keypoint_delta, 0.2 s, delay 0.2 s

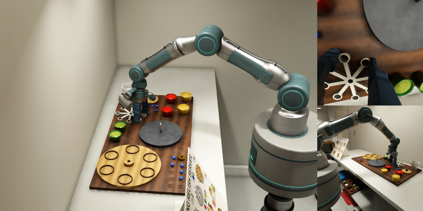R -107 1139 1690, -6 99 -11, -47 -13 -87, 74. Base. Camera 2026, 0 53 85, 100 0 0

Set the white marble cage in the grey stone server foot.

R509457490495499489504500506 B500500500
